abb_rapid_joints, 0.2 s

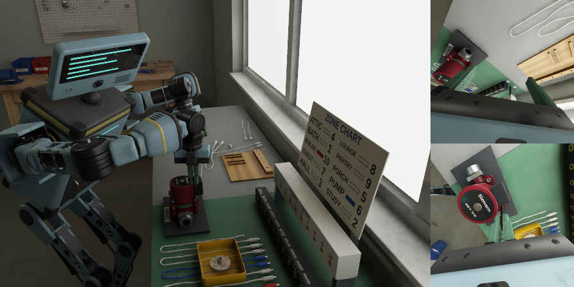R joints 132 18 -90 81 -80 95 -44, 555 -65 163, -1 0 -100, 95 30 -1, 4. L joints 127 54 -73 130 91 -91 51, 446 192 199, 32 -15 -94, 42 91 0, 110. Torso joints 348. Base. Camera 997 -986 737, -33 85 -40, 94 35 -4
T_ROB_R: MoveAbsJ [132.2,17.8,-90.4,81.1,-79.8,94.9,-43.9], vmax, fine, tool0;
T_ROB_R: g_MoveTo 4.4;
T_ROB_L: MoveAbsJ [127.0,54.3,-73.2,129.5,90.6,-91.4,50.6], vmax, fine, tool0;
T_ROB_L: g_MoveTo 109.9;
Set_torso [347.9];
Set_base [0.0,0.0,0.0];

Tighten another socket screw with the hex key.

T_ROB_R: MoveAbsJ [132.9,18.3,-91.4,82.3,-79.3,93.8,-14.4], vmax, fine, tool0;
T_ROB_R: g_MoveTo 0.3;
T_ROB_L: MoveAbsJ [127.0,54.3,-73.1,129.5,90.6,-91.4,50.6], vmax, fine, tool0;
Set_base [0.0,-0.1,0.0];
